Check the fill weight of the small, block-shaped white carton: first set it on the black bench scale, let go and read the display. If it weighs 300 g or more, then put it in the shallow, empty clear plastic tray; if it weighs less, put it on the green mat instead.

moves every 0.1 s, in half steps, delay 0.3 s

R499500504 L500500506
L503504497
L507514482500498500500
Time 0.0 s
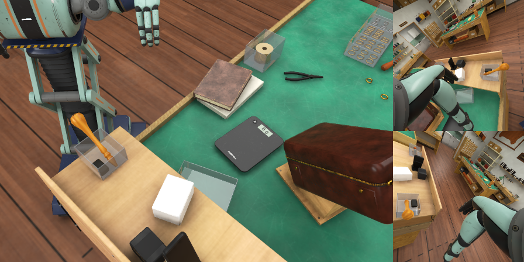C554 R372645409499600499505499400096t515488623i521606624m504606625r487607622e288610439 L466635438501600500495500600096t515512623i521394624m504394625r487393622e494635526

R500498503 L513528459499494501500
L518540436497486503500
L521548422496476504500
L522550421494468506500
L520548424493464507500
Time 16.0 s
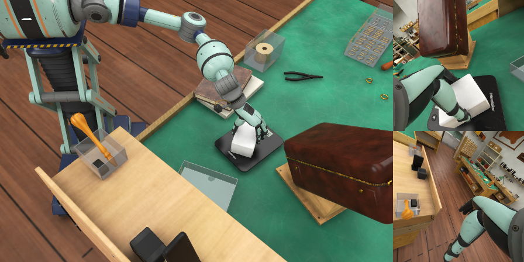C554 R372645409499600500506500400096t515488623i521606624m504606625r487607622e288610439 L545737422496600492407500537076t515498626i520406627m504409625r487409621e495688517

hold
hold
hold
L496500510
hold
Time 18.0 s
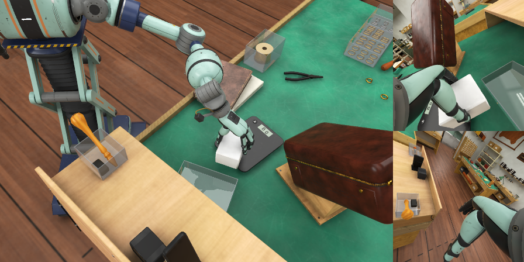C554 R372646409499600500506500400096t515488623i521606624m504606625r487607622e288610439 L527727401497600492407500538076t514498626i521406627m504409625r488408622e492693496

L445494439
L455496452500502500500
L466496466
L474496477
L484496490
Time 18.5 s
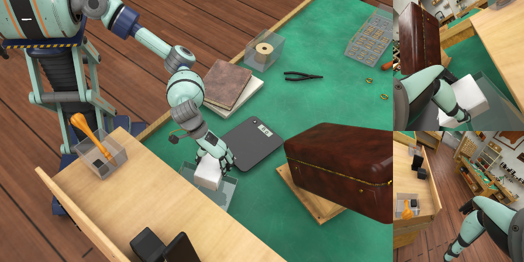C554 R372646409499600500506500400096t515488623i521606624m504606625r487607622e288610439 L510726381497600492408500539076t515498626i521406627m504409625r487408622e482699477

L494496500
hold
hold
hold
hold
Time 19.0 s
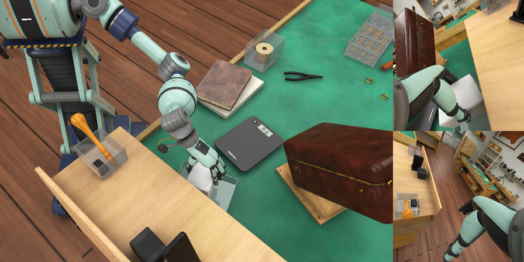C554 R372646409499600500506500400096t515488623i521606624m504606625r487607622e288610439 L505727376497600492408500540076t515498626i521406627m504409625r487408622e480699473

hold
L501502504500498500500
L503506506
L501508504
L504508504
L501508504i499514502m501515499
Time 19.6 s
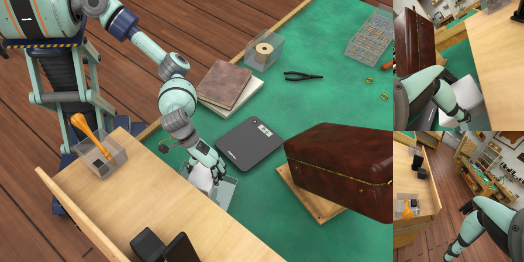C554 R372646409499600500506500400096t515488623i521606624m504606625r487607622e288610439 L506728376497600492408500539076t515498626i521406627m504409625r487408622e480700473

L500508506
L499508504
L499508504
L499508504
L500508506
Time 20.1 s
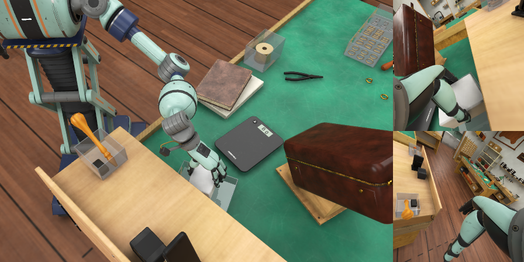C554 R372646409499600500506500400096t515488623i521606624m504606625r487607622e288610439 L507731376497600492408500539077t515499625i521405627m504409626r487409622e479701473

L500508506
L500508506
L500508506
L500508506
L499508504
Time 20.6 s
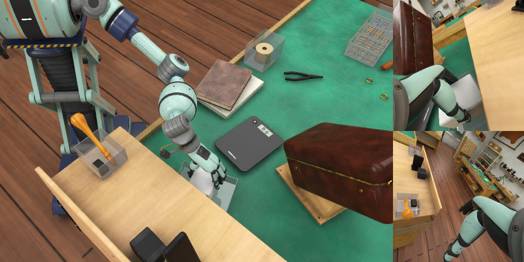C554 R372646409499600500506500400096t515488623i521606624m504606625r487607622e288610439 L507734376497600492408500539077t515499625i521405627m504409626r487409622e479702474

L499508504
L497508506
L499508507
L499508504
L499508504
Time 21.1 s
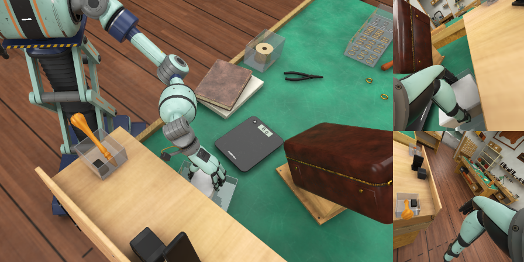C554 R372646409499600500506500400096t515488623i521606624m504606625r487607622e288610439 L507737376497600492408500539077t515499625i521405627m504409626r487409622e478703474

L499508504
L500506506
L500506506
L499508504
L499508504
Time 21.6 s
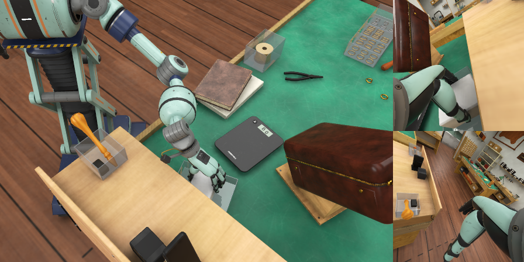C554 R372646409499600500506500400096t515488623i521606624m504606625r487607622e288610439 L507740376497600492408500539077t515499625i521405627m504409626r487409622e478704475

L499508504
R499500504 L497494506
hold
hold
R500498503 L501498504
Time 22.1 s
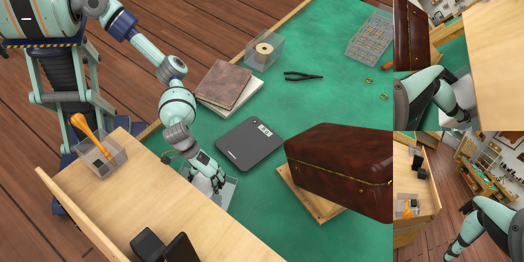C554 R371645409499600499506500400096t515488623i521606624m504606625r487607622e288610439 L506741376497600492408500539077t515499625i521405627m504409626r487409622e478704475

hold
hold
Lt500482500i500507501m500508499r500501500
Lt500501500i500501500m500501500r500501500
Li500499500m500499500r500499500
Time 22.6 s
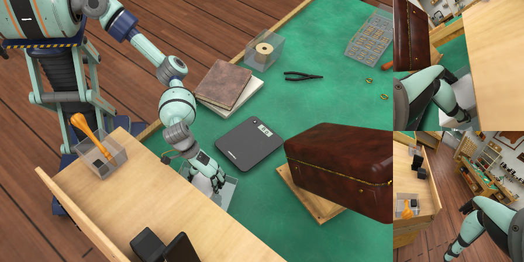C554 R372646409499600500506500400096t515488623i521606624m504606625r487607622e288610439 L506741376497600492408500539077t515499625i521405627m504409626r487409622e478704475

R499498504 Lm500498500
Lt500498501m500498500r500497500
L500498506i500499500
L500490506t500500501m500497500r500497500
L500474506t500501500m500497500r500497500
L501448504
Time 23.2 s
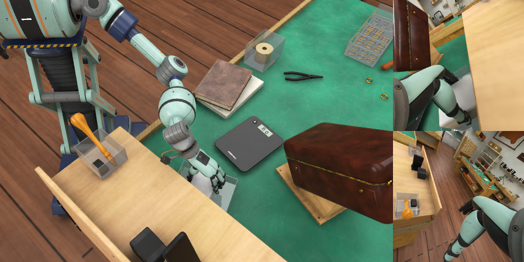C554 R372646409499600500506500400096t515488623i521606624m504606625r487607622e288610439 L506741376497600492408500539082t515503625i521403627m504408626r487407622e478704475

L500420503
L499402504t500502500i500496499m500496500r500497500
L497396506t500503499i500494498m500493500r500493500
L500412506t501504499i500494498m500493500
L501434504
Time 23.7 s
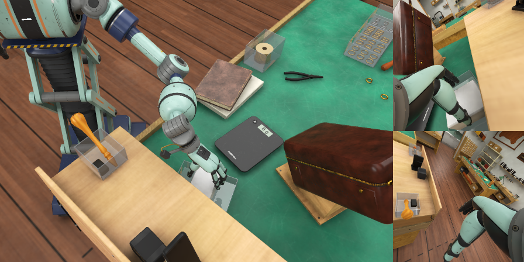C554 R372646409499600500506500400096t515488623i521606624m504606625r487607622e288610439 L507728376497600492408500539085t514504625i521403627m504405626r487404622e479699472

L499462504
L499484504i500497499
Lt500501500
hold
hold
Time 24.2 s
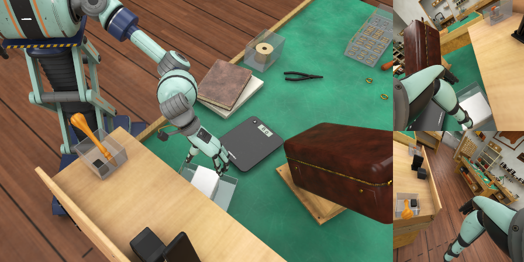C554 R372646409499600500506500400096t515488623i521606624m504606625r487607622e288610439 L506711376497600492408500539094t515508624i521400626m504397626r487397622e480694469

hold
hold
hold
hold
hold
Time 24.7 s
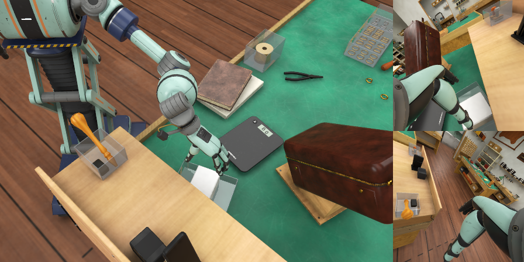C554 R372646409499600500506500400096t515488623i521606624m504606625r487607622e288610439 L506711376497600492408500539095t515509624i521400626m504397626r487397622e480694469

hold
hold
hold
hold
hold
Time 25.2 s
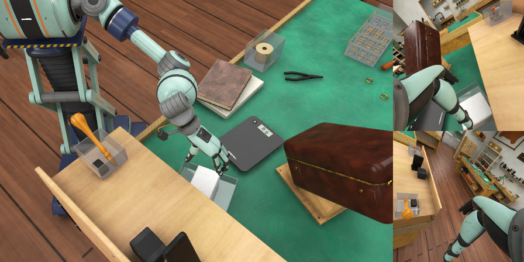C554 R372646409499600500506500400096t515488623i521606624m504606625r487607622e288610439 L506711376497600492408500539095t515509624i521400626m504397626r487397622e480694469

done
